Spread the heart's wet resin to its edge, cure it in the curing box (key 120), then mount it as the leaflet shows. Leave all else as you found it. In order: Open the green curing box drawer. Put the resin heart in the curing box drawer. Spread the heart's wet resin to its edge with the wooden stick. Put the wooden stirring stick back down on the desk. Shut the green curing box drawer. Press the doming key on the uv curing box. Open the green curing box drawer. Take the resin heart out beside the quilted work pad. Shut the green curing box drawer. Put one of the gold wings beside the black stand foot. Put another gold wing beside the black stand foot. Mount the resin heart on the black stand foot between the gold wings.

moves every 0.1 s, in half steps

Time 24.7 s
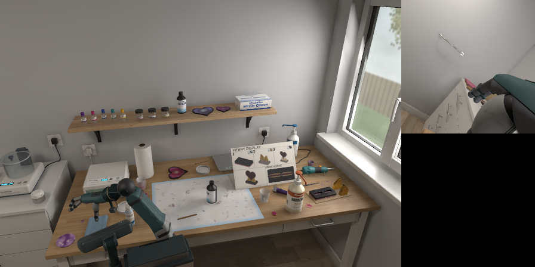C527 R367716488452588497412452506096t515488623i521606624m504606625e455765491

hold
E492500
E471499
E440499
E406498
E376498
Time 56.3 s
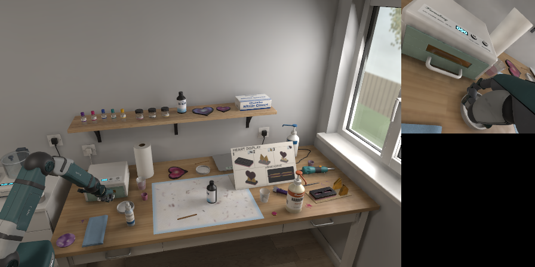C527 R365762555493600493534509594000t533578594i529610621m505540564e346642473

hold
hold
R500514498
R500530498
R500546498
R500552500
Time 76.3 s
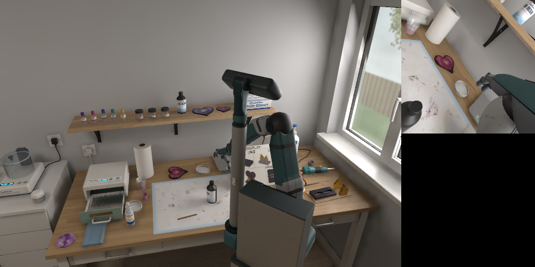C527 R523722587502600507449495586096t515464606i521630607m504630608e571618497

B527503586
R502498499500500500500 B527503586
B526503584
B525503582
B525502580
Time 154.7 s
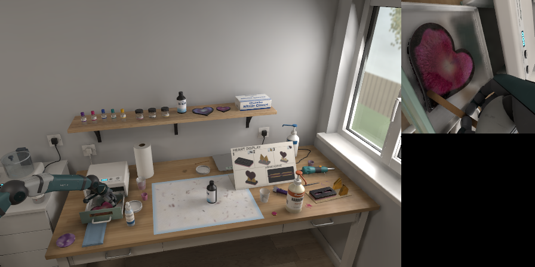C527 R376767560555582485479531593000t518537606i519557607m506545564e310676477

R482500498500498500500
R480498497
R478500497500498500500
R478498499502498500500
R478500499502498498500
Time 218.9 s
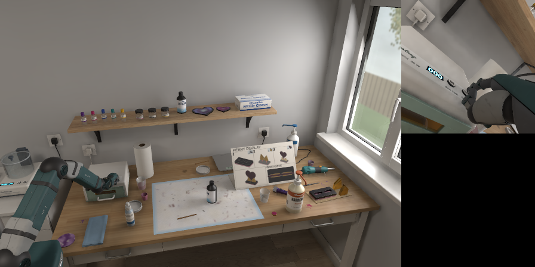C527 R370755590508591540518459589000t532578594i529610622m505540564e352654483

R500512500
R500512500
hold
R500500498
R500494498i500499500
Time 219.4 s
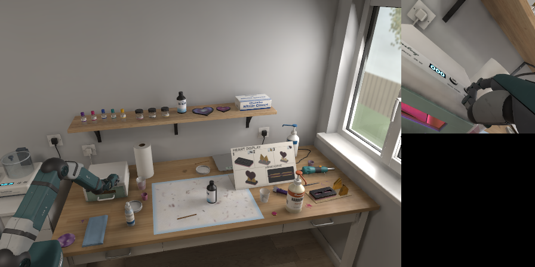C527 R369756590508591541518458589000t532578594i529611621m505540564e352655484

R500490500
R500488500
R500486500
R500486500
R500486500
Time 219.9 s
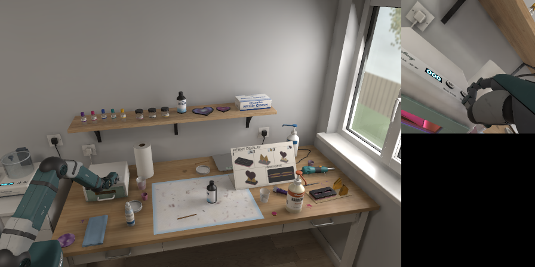C527 R369753590508591540518459589000t532578594i529610621m505540564e352653483

R500486500
R500488500
R500488500
R500488500
R500486500
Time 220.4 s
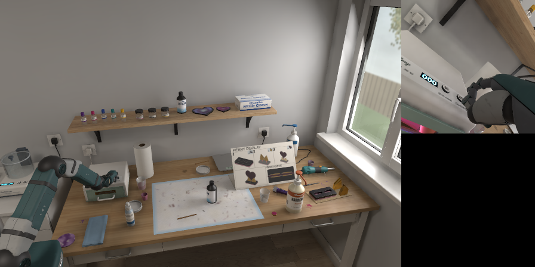C527 R369750590508591540518459589000t532578594i529610621m505540564e352652482

R500486500
R500486498
R500488498
R500490500
hold
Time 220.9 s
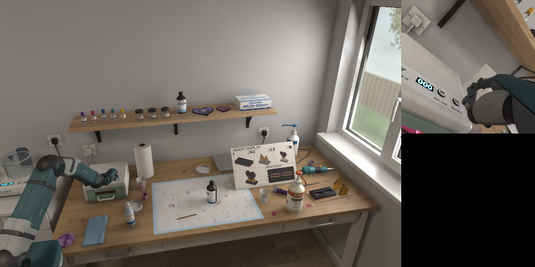C527 R370747590508591540518459589000t532578594i529610621m505540564e351650480

hold
hold
R502500482
R504500460498502502500
R506500434494504502500
R504504420494504502500
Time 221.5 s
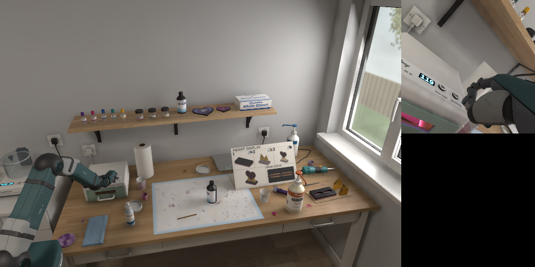C527 R370747583508592539519460590000t532578594i529610621m505540564e352646477

R484516416492500502500
R462528420492496502500
R444536432492492502500
R440536444494490500500
R448530460496492500500
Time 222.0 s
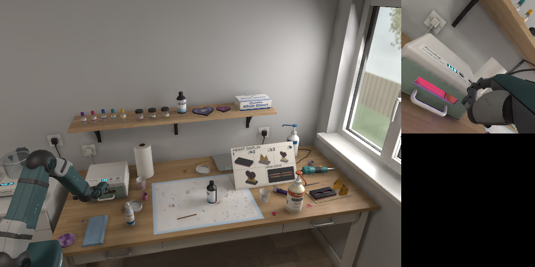C527 R361754564506594534516465592000t532578594i529610621m505540564e349640473

R462522472496494502500
R480512486
R492504496
hold
hold
hold
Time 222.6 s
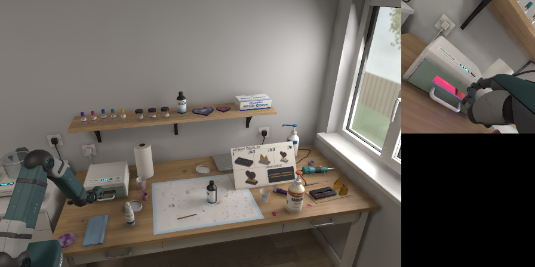C527 R356757560504594533514467593000t532578594i529610621m505540564e347640473

hold
hold
hold
hold
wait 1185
R498514508
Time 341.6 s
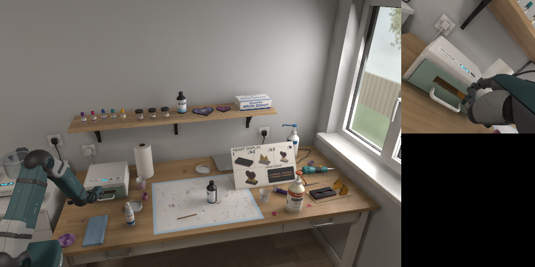C527 R356757560504594533514467593000t532578594i529610621m505540564e347640473

R498530516502498500500
R496548528
R496558534504498498500
R494564534504498498500
R494562530
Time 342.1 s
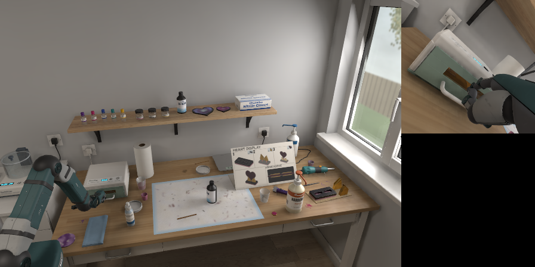C527 R355771568505594535512465593000t532578594i529610621m505540564e347651482

R496550520502500500500
R498540510502500500500
R500532504
R500528502
R500516500
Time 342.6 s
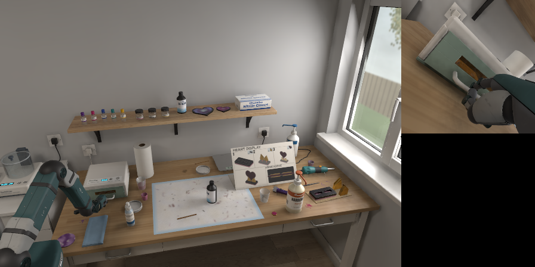C527 R354780570504593535512464593000t532578594i529611621m505540564e347660487

hold
hold
hold
R502500490i499497501
R504500478498500500500
R506500462496502500500i499497502
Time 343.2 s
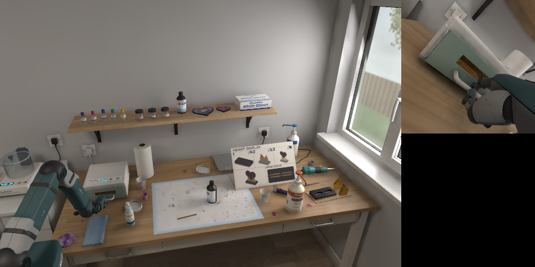C527 R354780568505593535512464593000t532578594i529611621m505540564e348660487

R508500446494502500500
R510498428494504502500i500497502
R512498416492506502500i500495502
R515498410490506502500
R515498410490506500500
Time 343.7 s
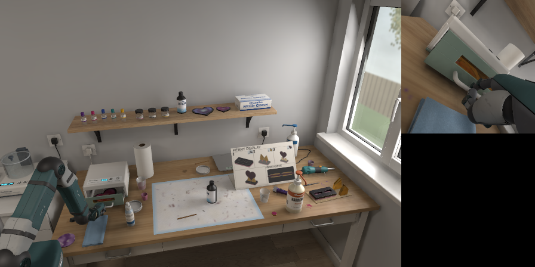C527 R357779550505595530516469594000t532578594i529610622m505540564e350653483

R515498410490506502500i499497501
R514498412490506502500
R514498420490506502500i499499500
R512498430492506502500i499498500
R510498442494506502500
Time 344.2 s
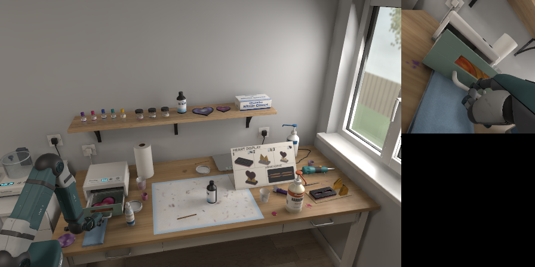C527 R360778529505597524521476595000t532578594i529609621m505540564e352646478

R508496454494504500500
R506488476
R502474494
R500448500i499500500
R500424500i500501500
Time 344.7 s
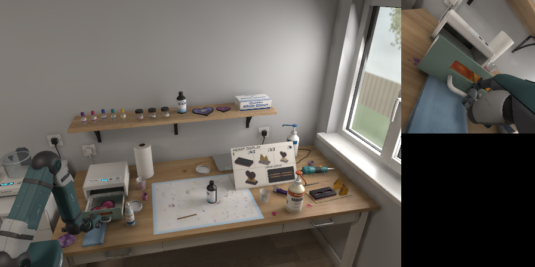C527 R361771523505598521523478595000t532578594i528608622m505540564e352636468

R500412508498500500500i501502500
R498412522496496500500
R490424556490492498500
R486438586486486498500
R483448604484484496500
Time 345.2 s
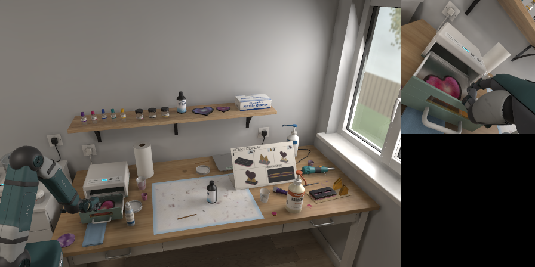C527 R360753533505599515517484597000t532578594i529610622m505540564e347627457

R481450606484484496500
R481452600484486498500
R481454594484488498500
R486466576488490498500
R490476554494492498500
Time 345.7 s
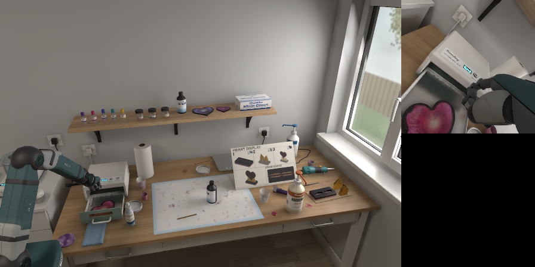C527 R356741557507600502505498600000t532578594i529610622m505540564e345630462

R494486526498496498500
R496494508
R498500500500500500500
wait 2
Rt500500501
Rt501492510i499503498m500500505
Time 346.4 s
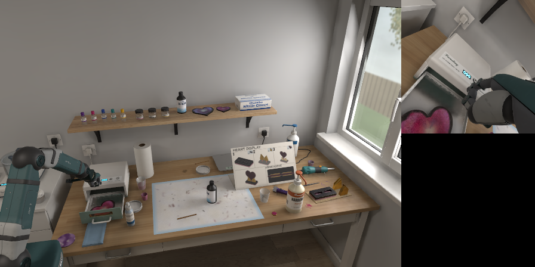C527 R355740561508600501503499600000t532577595i529610622m505540564e345631464

Rt501463529i497510494m500508528
Rt492421528i494514490m499538548
Rt486402504i493514489m499573541
Rt485426489i495511491m499580515
Rt491458481
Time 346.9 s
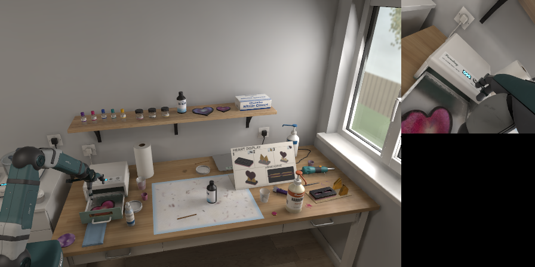C527 R355740561508600501503499600096t519474615i521628608m504617614e345631464

Rt495484488m500523492
Rt498495495i500501499m500507496
Rt499498497
hold
Rt498499498
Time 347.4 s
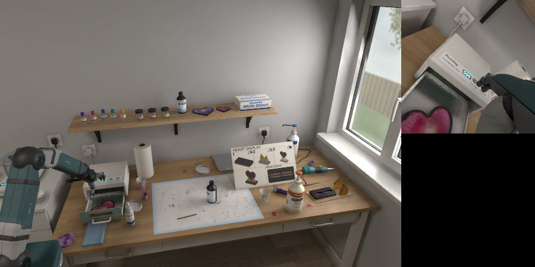C527 R355740561508600501503499600096t516464606i521630607m504630608e345631464

R502506504t499501500i500499500
R504522512t500504503i500497502m500499501
R506544522t500504505i500495505m500495505
R506566528i500496504m500495504
R506582526t500501501i500501500m500499500
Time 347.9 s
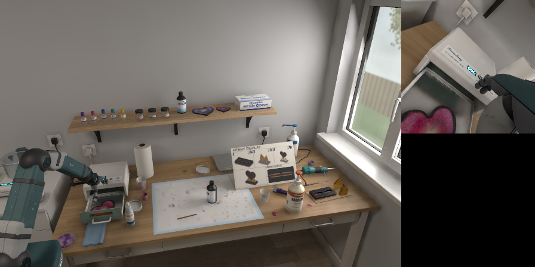C527 R356750565508600500503499600096t515468611i521625611m504626612e346637470

R504588516t500503501i500498501m500499500
R502588506t500501500i500499501m500501500
R500584500t500502501i500497502m500499501
R500576498t500502501i500497502m500498501
R500560498t500503502i500497502
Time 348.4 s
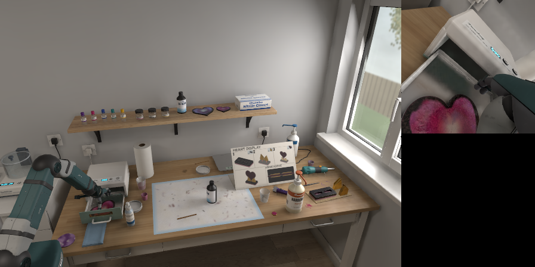C527 R356771567508600501504499600096t515470612i521623613m504625612e347650481

R500544498t500500501i500501500m500501500
R500528498i500499500m500500501
R500516498t500497499i500501500m500499502
R500506498t500500499i500499501m500499501
Rt500500499i500501500m500499501
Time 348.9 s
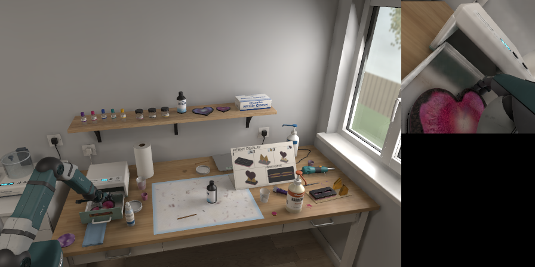C527 R356777566508600501504499600096t515470612i521623613m504624614e348654484

hold
Rt500499500
hold
hold
R500500500t500504503i500489507m500490507
Rt500511507i500488508m500488508
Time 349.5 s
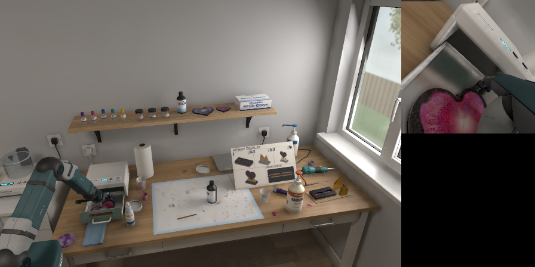C527 R356777566508600501504499600096t515471613i521621615m504622616e348654484

Rt500506504i500498501m500499500
Rt500506503i500498500m500498499
Rt500510504i500494501m500497499
Rt501511504i500492503m500496501
Rt501513505i500491504m500494503
hold
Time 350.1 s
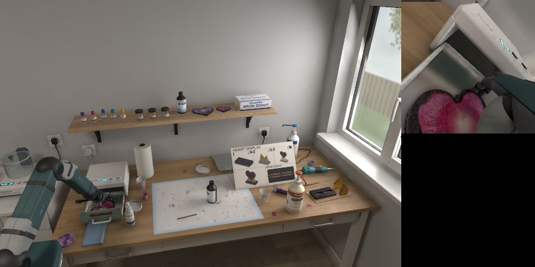C527 R356776567508600501503499600096t515476616i521616618m504619618e348654484

Rm500494503
Rt500512505i500491504m500493502
Ri500490504
hold
R500504500
R500502498
hold
R500500500
hold
R500498500
hold
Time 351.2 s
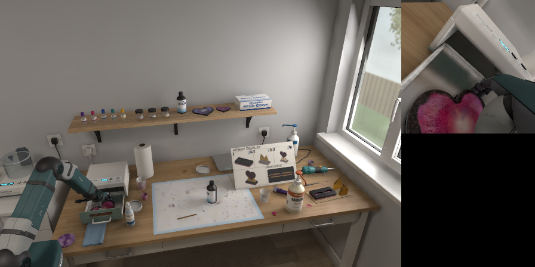C527 R356776566508600501504499600096t515476617i521615618m504618618e348654484

R500496500t500512504m501493502
hold
R500494500
R500492500
R500490498
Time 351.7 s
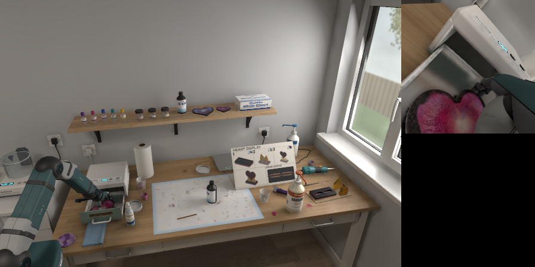C527 R356775567508600501503499600096t516477617i521615618m504618618e348653483

R500488498
R500484500
R500480500t498510504i499490504
R500478500
R500480498
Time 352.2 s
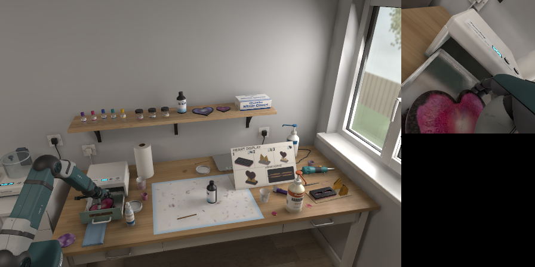C527 R356771567508600501503499600096t515477617i521615619m504618618e347650482

R500484498
hold
hold
hold
R500478500
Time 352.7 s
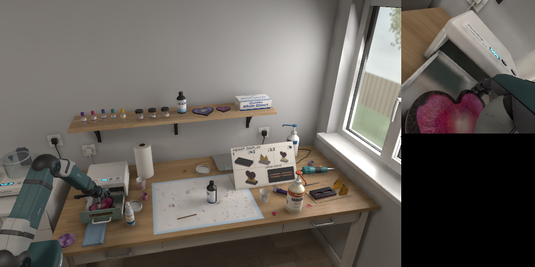C527 R356769566508600501503499600096t515476617i521615619m504618618e347649481

R500454498
R502428496
R502412494500502500500
R504404490500504502500t500510503i498490503m501492502
R506408482500510506500
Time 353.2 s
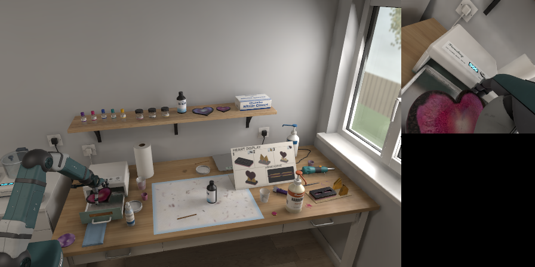C527 R357749565507600501505498600096t516477617i521615618m504618618e346639472

R516426464502522514500
R524448446502534520500
R528462438504538522500
R528468438504540524500
R528470438504540524500
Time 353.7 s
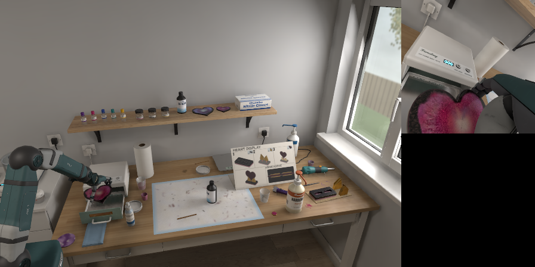C527 R362737551489599505536499593096t516477617i521615618m504618618e347627458

R528472438504540524500
R528474440502540522500t498508503i499489504m501491503
R528476442502540522500
R528480446500540522500
R528482450498540524500
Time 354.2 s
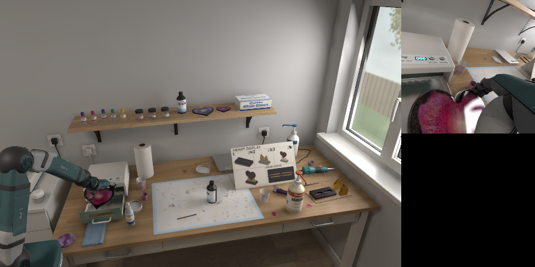C527 R368731537472595515565507575096t516477617i521615618m504618619e347620444

R528486456496540524500
R528490458496538522500
R528494462494538522500
R528496464492540522500
R528498468490540522500
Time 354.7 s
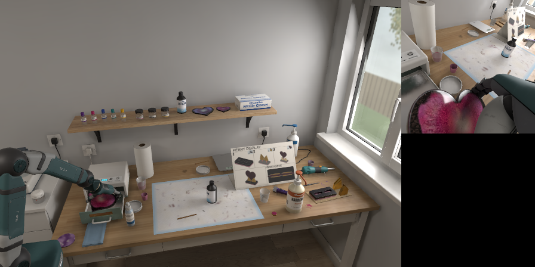C527 R374729528460589523584526547096t515477617i521615618m504618619e348618437

R528500472490538522500
R528502474490538522500
R526504474488540520500
R526504472488540520500
R526504472488540520500
